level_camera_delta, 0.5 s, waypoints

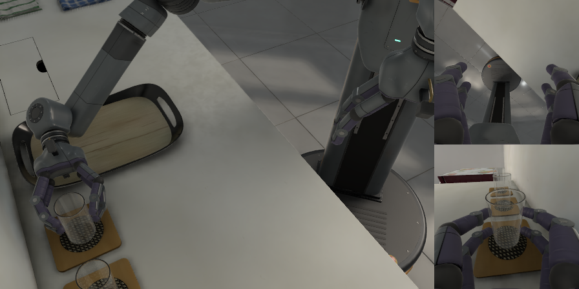R -299 764 480, 38 27 -89, -92 0 -39, 58, tips 22 -39 175, 22 38 175, -22 39 175, -22 -40 175. L 295 515 480, 0 100 0, -96 0 29, 151, tips 22 88 176, 22 -88 176, -22 -88 176, -22 88 176. Camera 828, 0 74 67, 100 0 0

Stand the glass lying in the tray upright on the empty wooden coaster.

R487486529500500500536t500483500i500518500m500517500r500483500 L500500500
